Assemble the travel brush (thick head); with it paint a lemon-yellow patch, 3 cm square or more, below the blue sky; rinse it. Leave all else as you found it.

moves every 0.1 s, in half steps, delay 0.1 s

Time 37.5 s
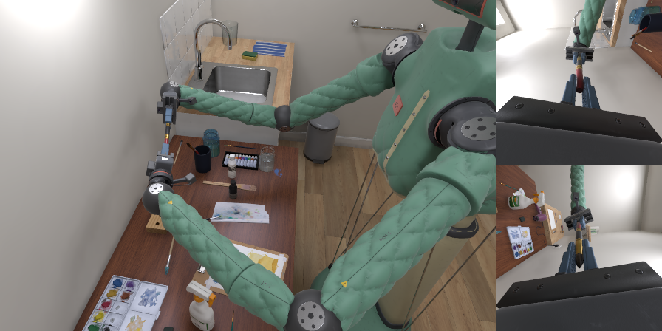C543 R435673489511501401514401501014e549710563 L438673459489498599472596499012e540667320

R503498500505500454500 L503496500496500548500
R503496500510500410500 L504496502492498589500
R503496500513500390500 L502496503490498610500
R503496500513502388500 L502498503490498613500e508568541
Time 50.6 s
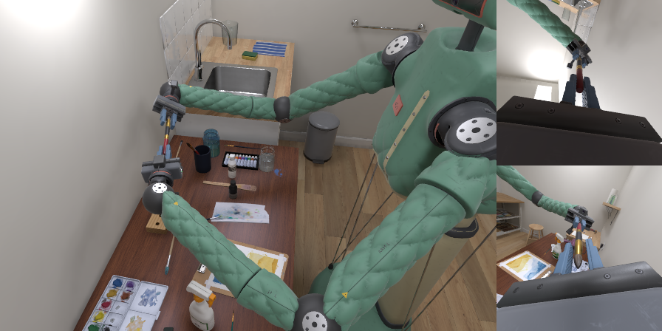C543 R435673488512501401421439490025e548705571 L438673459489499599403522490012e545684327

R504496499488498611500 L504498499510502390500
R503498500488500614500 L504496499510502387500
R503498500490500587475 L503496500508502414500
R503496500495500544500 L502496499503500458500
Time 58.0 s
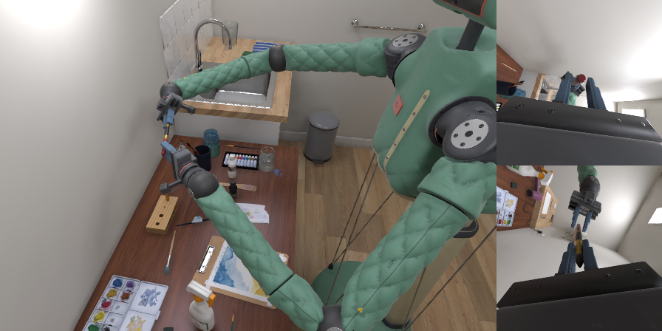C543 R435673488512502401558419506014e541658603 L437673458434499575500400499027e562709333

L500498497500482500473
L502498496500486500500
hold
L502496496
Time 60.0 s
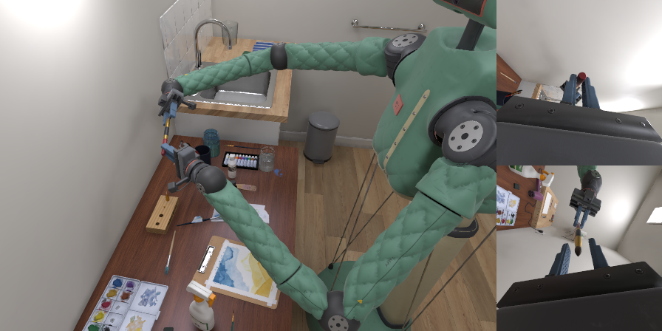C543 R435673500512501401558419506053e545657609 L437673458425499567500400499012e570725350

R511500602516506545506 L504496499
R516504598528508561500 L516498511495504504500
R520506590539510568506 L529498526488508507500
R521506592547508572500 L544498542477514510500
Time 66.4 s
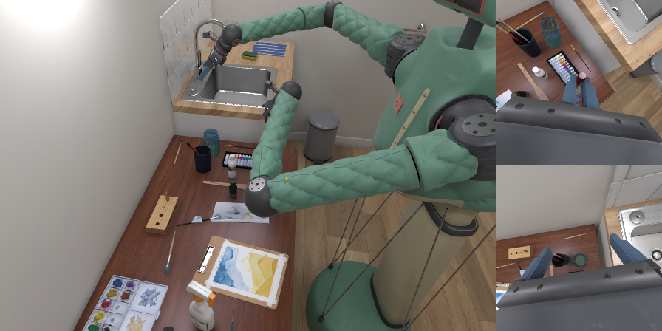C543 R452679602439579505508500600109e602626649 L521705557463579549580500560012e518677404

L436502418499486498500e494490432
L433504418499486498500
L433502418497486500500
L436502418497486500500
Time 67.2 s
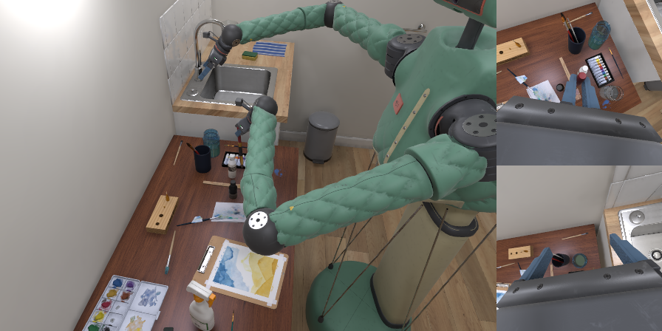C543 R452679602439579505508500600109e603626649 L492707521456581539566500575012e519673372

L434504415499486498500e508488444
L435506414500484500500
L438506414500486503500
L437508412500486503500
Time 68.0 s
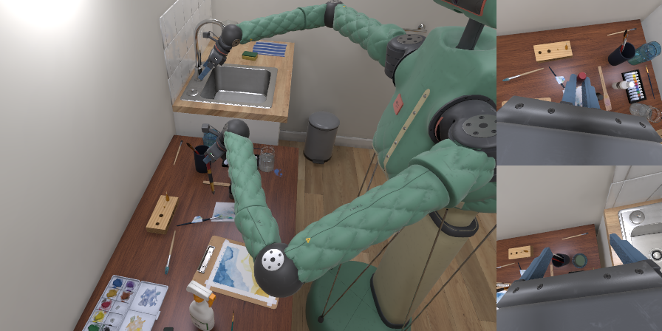C543 R452679602439579505508500600109e603626649 L465712486449581529550501587012e526671347

L438508411501486502500e517496462
L440508413501486502500e516498465
L441510414500486503500e514498472
L441510412500486503500e514496472
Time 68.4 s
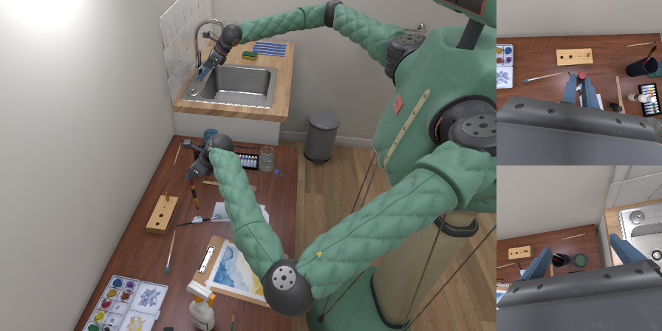C543 R452679602439579505508500600109e603626649 L449715464445580523539501592012e532669334

L440508413501486504500e512496476
L438508411502484503500
L438510411501484502500
L440510410500486503500
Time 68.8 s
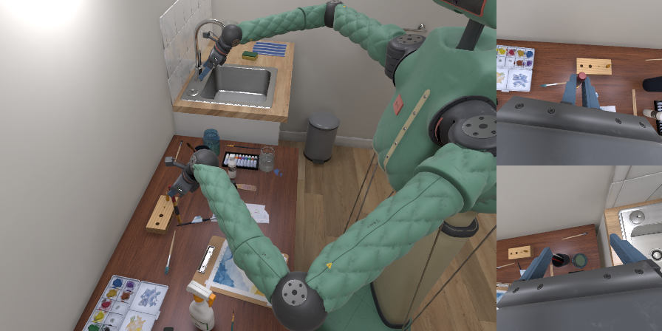C543 R452679602439579505508500600109e603626649 L437717448441579518530501595012e535668329

L440508410500486503500
L440506413501486502500e502494493
L438508411501486502500e499492496
L440508413500486503500e498496501
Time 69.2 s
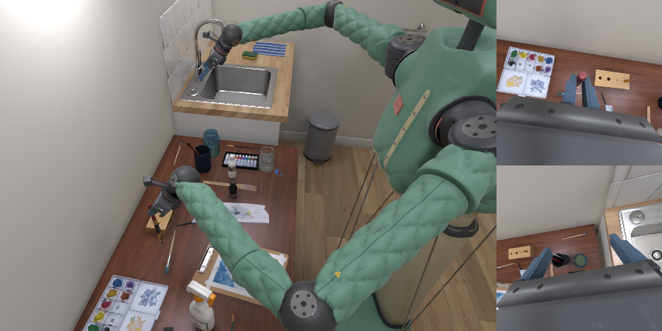C543 R452679602439579505508500600109e603626649 L424720428439578512520501598012e538667324

L441510412500486503500e498500504
L441508412501486504500e495500506
L440510410501486504500
L441508414501486502500
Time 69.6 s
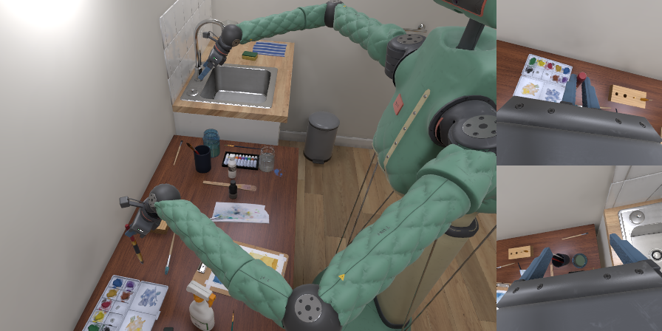C543 R452679602439579505508500600109e603626649 L410722409437577505510501600012e539666321

L441508414501486502500
L440508413500486503500
L444508415500486503500
L447508420500486503500
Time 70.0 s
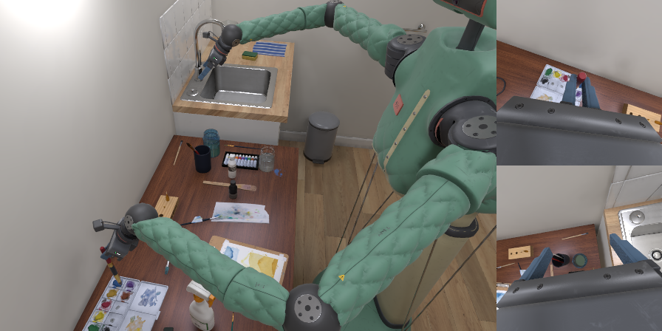C543 R452679602439579505508500600109e603626649 L396725390436577499499501600012e538666322

L452512426501488502500e476500535
L467524450501492502500e479504536
L482532469500494503500
L495536486
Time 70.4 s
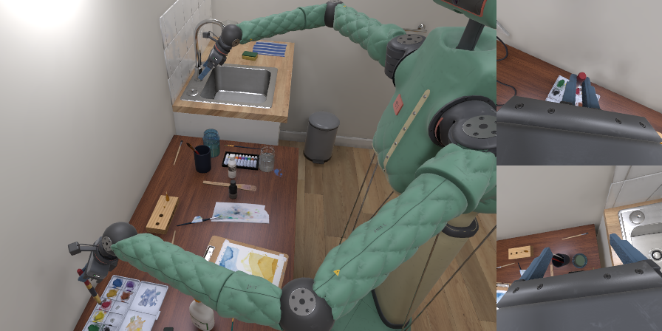C543 R452679602439579505508500600109e603625650 L386729375435576494491500600012e536665325

L501530494
L504518499
hold
hold
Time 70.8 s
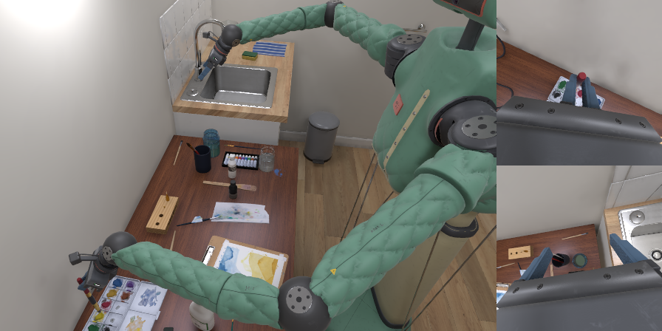C543 R452679602439579505508500600109e603626650 L385736373435575493489500599012e536668327

hold
L500498497
L496500495
L494502495
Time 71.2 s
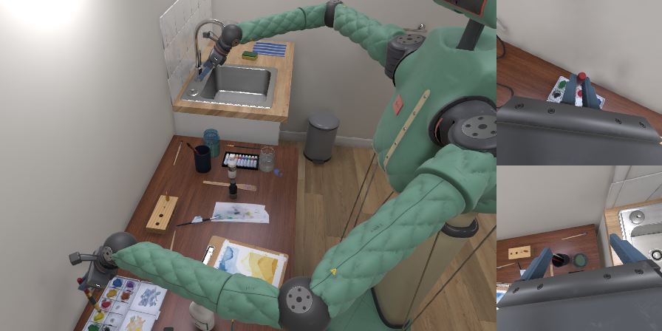C543 R452679602439579505508500600109e603626650 L385736373435575493489500599012e536669328

L494502495
hold
L502500496
hold
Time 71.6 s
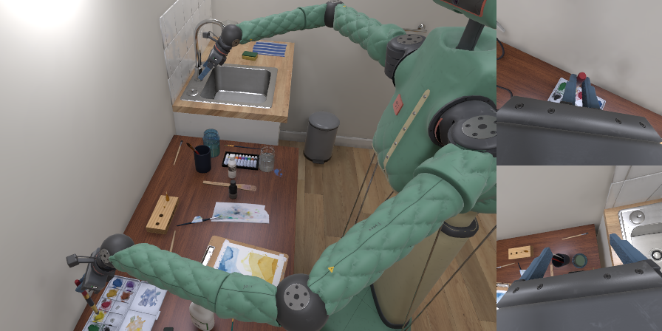C543 R452679602439579505508500600109e603626649 L383737373435575493490500599012e535669329

L503500498
L503500498
L503502498
L502502499
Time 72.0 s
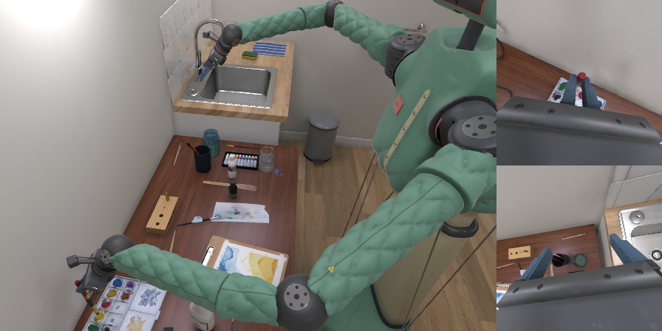C543 R452679602439579505508500600109e603626650 L383738372435575493489500599012e535669329

hold
L504500499
hold
L503500498
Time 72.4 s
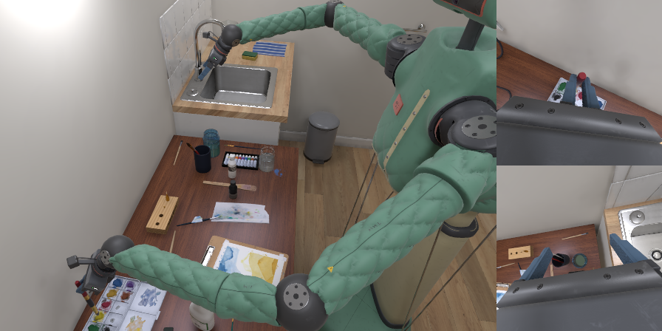C543 R452679602439579505508500600109e603626650 L383739373435575493489500599012e535669329

L503500498
L503502498
L502502499
hold
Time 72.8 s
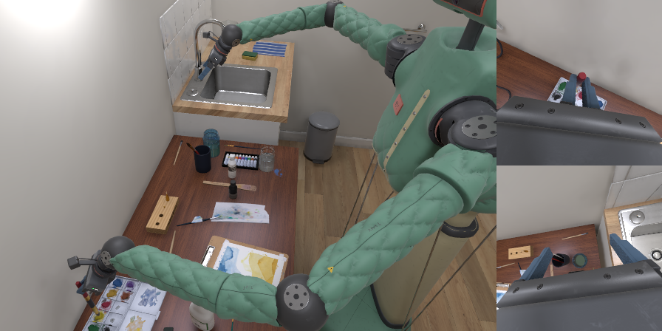C543 R452679602439579505508500600109e603626650 L383740372435575493489500599012e535670330

L503496498
hold
hold
hold
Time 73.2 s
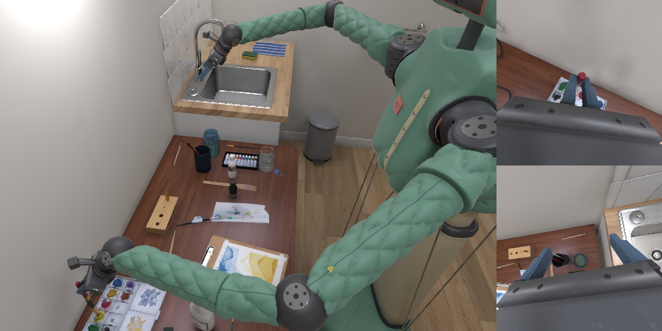C543 R452679602439579505508500600109e603626649 L383740372435575493489500599012e535670330

hold
hold
hold
L503498500
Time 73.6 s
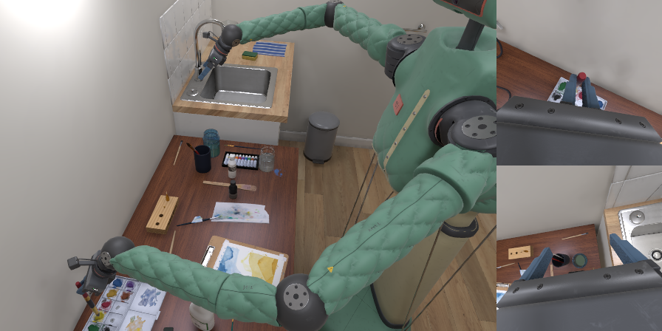C543 R452679602439579505508500600109e603626650 L383740372435575493489500599012e535670330

L502500506
L503500508
L502500506
L503500498
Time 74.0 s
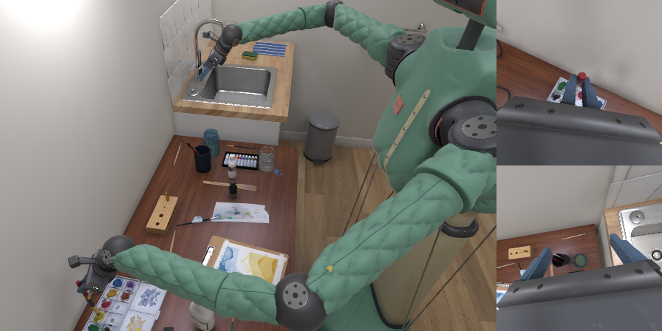C543 R452679602439579505508500600109e603626650 L383740373434575492489501599012e535670330

L504500485
L504500479
L504500482
L503500498
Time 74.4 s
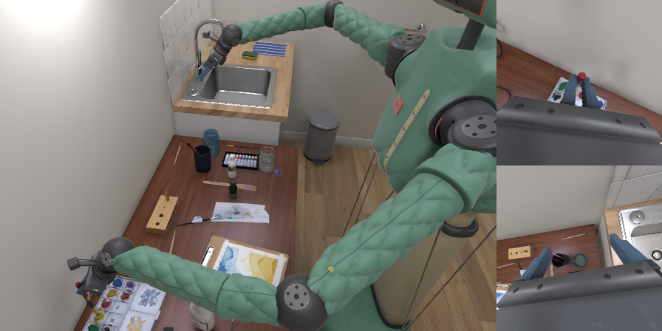C543 R452679602439579505508500600109e603626649 L383740372434575493490500599012e535670329

L501500512
L500500517
L502500513
L503500500
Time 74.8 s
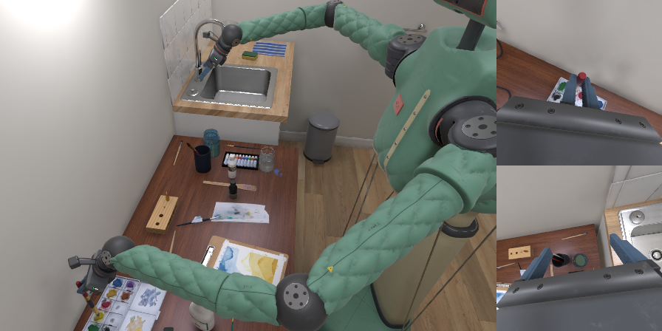C543 R452679602439579505508500600109e603626649 L383740373434575492489501599012e535670331

L504500485
L504500479
L504498482
L505500496
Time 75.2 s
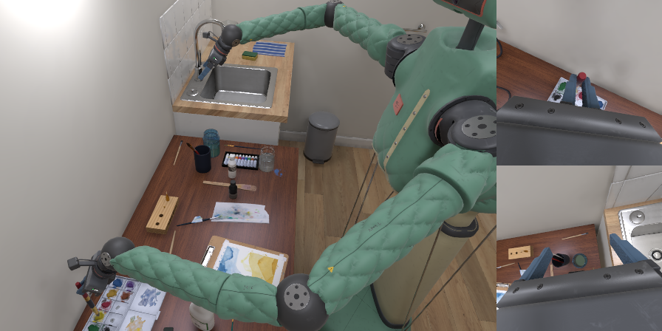C543 R452679602439579505508500600109e603626649 L383740372434575493490500599012e535670329

L501500512
L502500519
L501500514
L502498499
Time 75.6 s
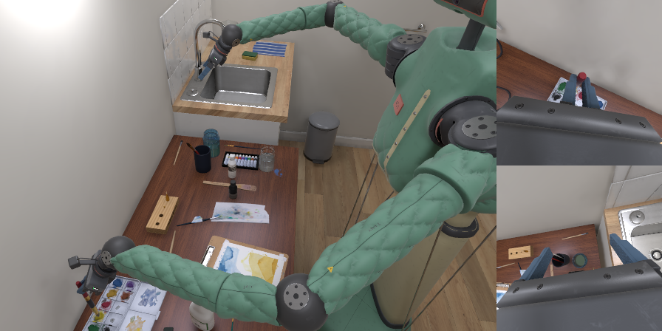C543 R452679602439579505508500600109e603626649 L383740374434575492489501599012e535670331

L504498485
L504500479
L505500484
L503498498
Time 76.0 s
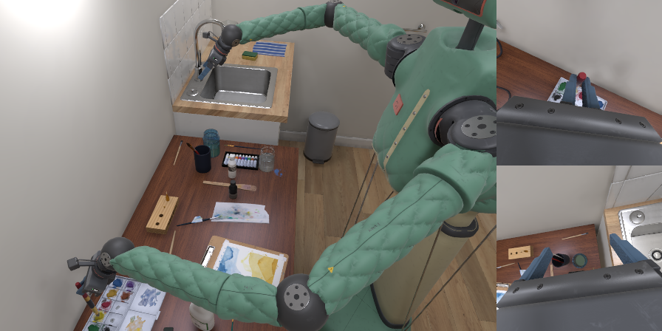C543 R452679602439579505508500600109e603626649 L383740372434575493490500599012e535670329

L501498512
L502498519
L501498514
L502500499
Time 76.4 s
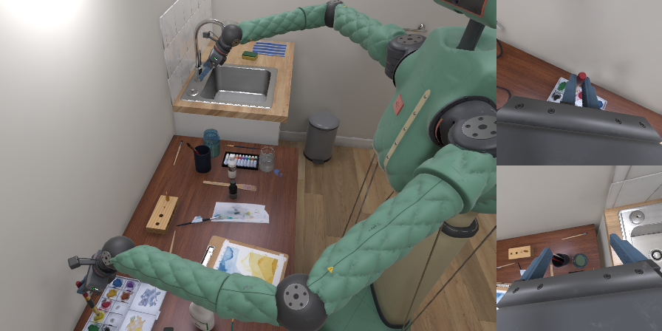C543 R452679602439579505508500600109e603626649 L383740374434575492489501599012e535671331

L505498484
L506498478
L504498482
L502500499
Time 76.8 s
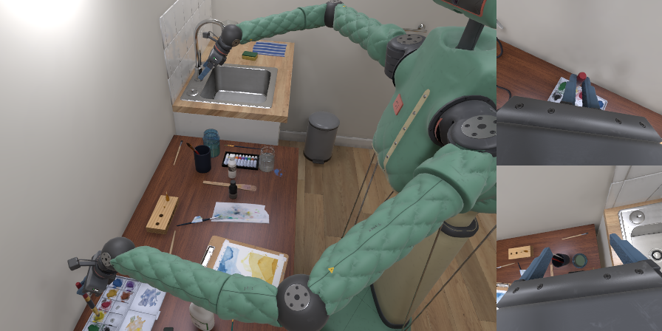C543 R452679602439579505508500600109e603626649 L383740372434575493489500599012e536671329

L501500514
L502498519
L500498513
L502498499
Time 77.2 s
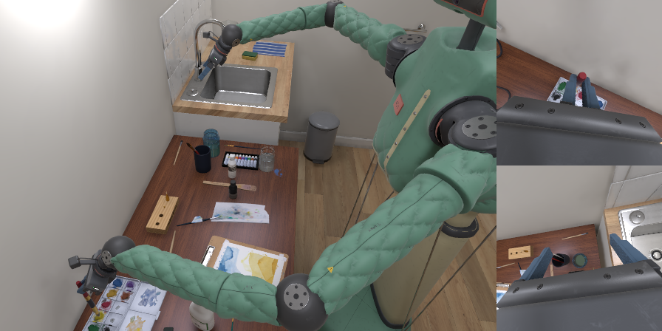C543 R452679602439579505508500600109e603626649 L383740373434575492489501599012e535671331

L504500485
L506498478
L506498481
L503498498
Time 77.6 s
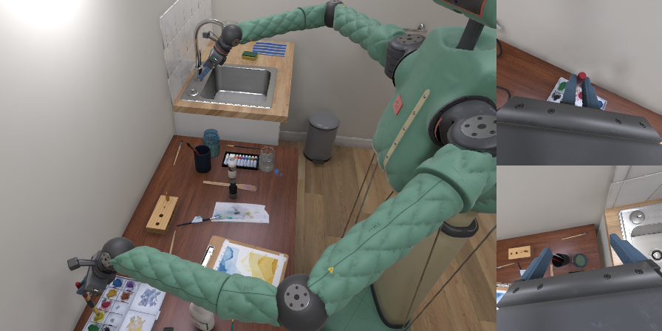C543 R452679602439579505508500600109e603626649 L383740371434575493489500599012e536671329

L501500514
L500498520
L501498514
L502498499
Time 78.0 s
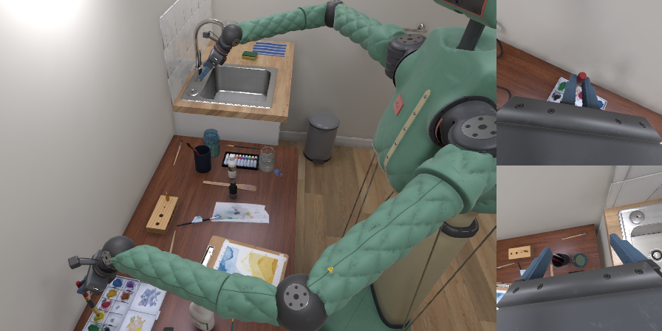C543 R452679602439579505508500600109e603626649 L383740374435575492489501599012e535671331

L504498482
L506498478
L505500484
L502500499
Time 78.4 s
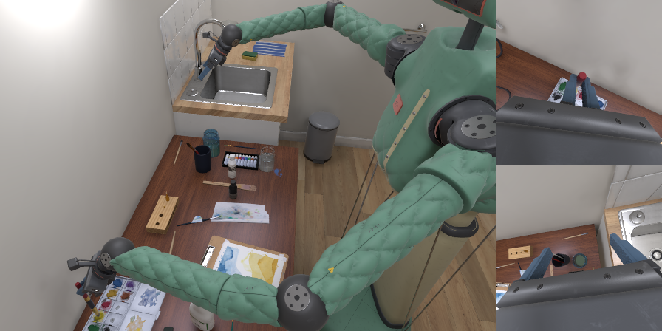C543 R452679602439579505508500600109e603626650 L383740371434575493489500599012e536671329

L500498513
L500498517
L501500514
L503498500
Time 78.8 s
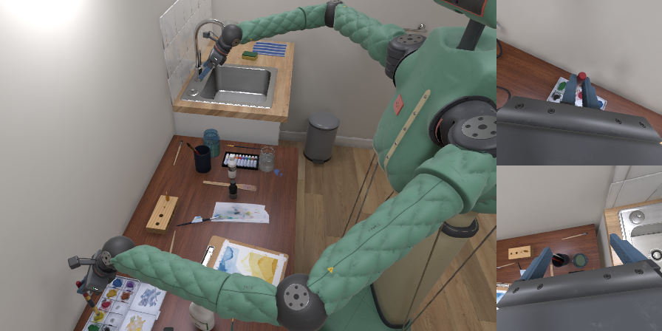C543 R452679602439579505508500600109e603626649 L383740373435575492489501599012e535671331

L504498485
L504498479
L505498484
L504500495
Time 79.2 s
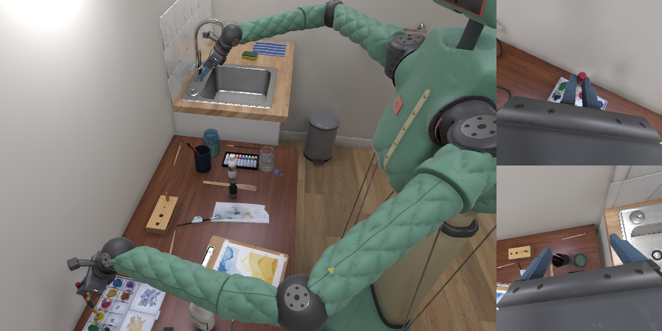C543 R452679602439579505508500600109e603626649 L383740372434575493489500599012e536671330

L502498506
L500498510
hold
L503498500
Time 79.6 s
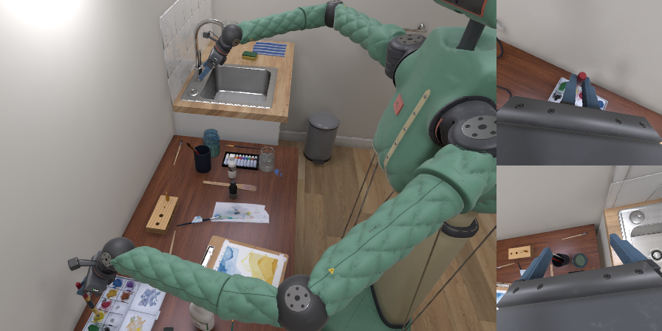C543 R452679602439579505508500600109e603626649 L383740372435575492489501599012e535671330

hold
hold
L504484499
L507462500502502499500
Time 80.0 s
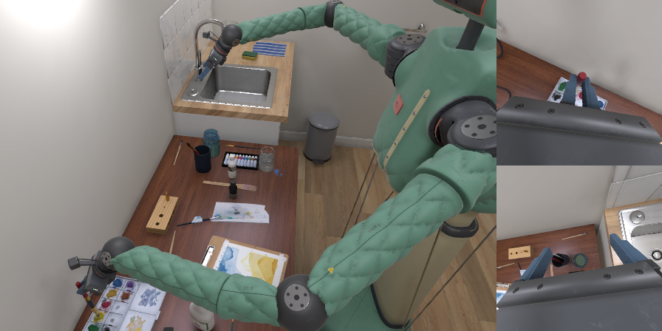C543 R452679602439579505508500600109e603626649 L383740372434575493489501599012e535671330

L528446507502504499500
L558446517500508497500
L581454524501512494500
L592460529501512492500
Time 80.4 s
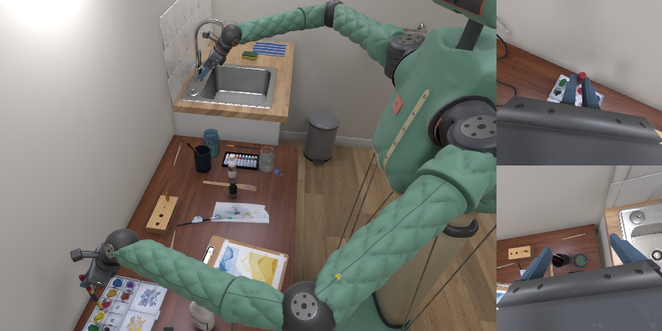C543 R452679602439579505508500600109e603626650 L389731374435576495493501600012e539668323

L596462531501512492500e526484458
L598462531500514493500
L598466531500514493500
L601470532501514492500
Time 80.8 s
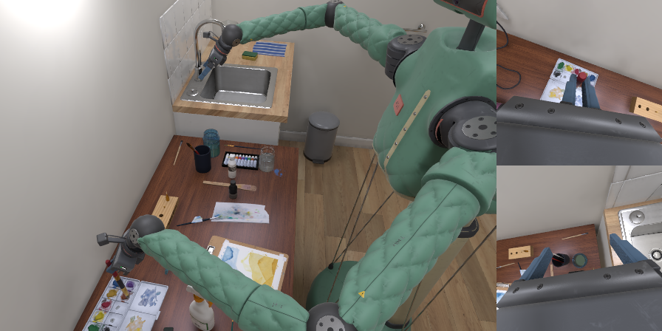C543 R453679602439579505508500600109e603626650 L409723381439579501502501600012e548664310

L601474532501514492500
L603480530501514494500e529488468
L604488532499514496500
L604494532499514496500
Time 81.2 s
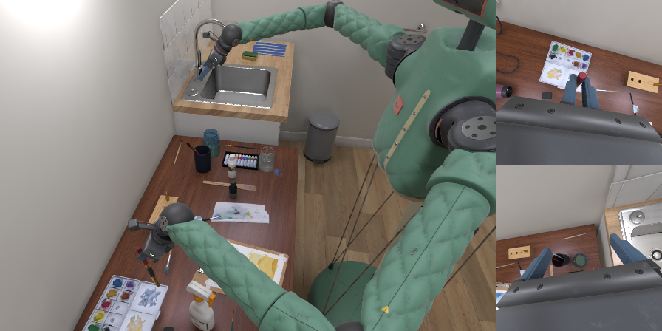C543 R452679602439579505508500600109e603626649 L434717389443582507513500599012e559660298

L605498534500514497500
L603498530500514497500
L604500532500514497500e526498481
L604498532500514497500e522496483
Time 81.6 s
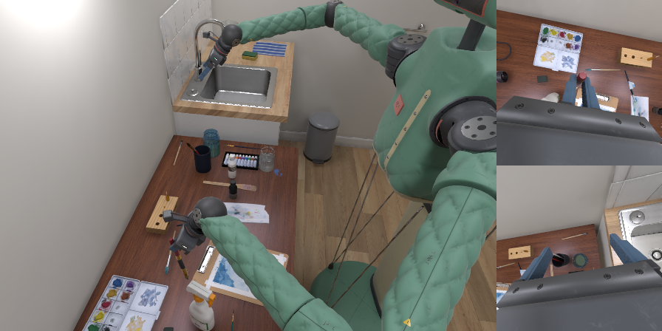C543 R452679602439579505508500600109e603626649 L453717396446583512522501597012e565661293

L604504532502514496500e524502485
L604510529500514497500e525506486
L600520527502512499500e526512488
L596530525503512500500e527516490
